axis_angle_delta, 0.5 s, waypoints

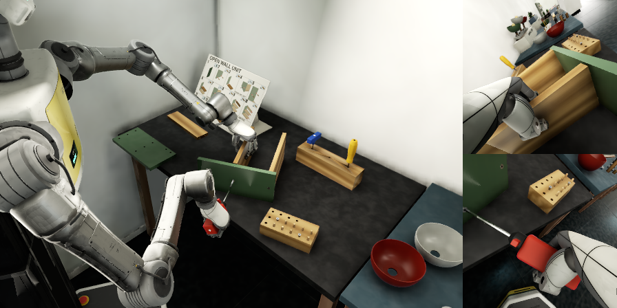R 468 21 772, -29 32 -90, 74 -52 -42, 0, tips 17 39 130, 22 57 131, 6 49 130, -11 56 129. L 675 295 843, 5 -2 -100, -82 57 -5, 10, tips 16 -32 134, 27 -57 136, 6 -57 135, -11 -57 132. Base. Camera 313 -802 1736, 21 76 -61, 96 -26 0

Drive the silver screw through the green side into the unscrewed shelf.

right position: 0.3 0.1 0.4; rotation: -0.33 -0.94 0.01 0.1; thumb: -0.6 2.1 -0.7; index: 0.0 -1.4 -0.6; middle: -0.1 -0.1 0.0; ring: 0.0 -0.1 0.0
left position: -0.3 0.3 -1.1; rotation: 0.53 0.83 -0.16 0.5; gripper: 0.0; thumb: 0.4 -3.7 -1.6; index: -0.6 2.1 -1.1; middle: -0.1 1.1 -0.6; ring: 0.0 0.6 -0.2
base: 0.0 0.0 0.0
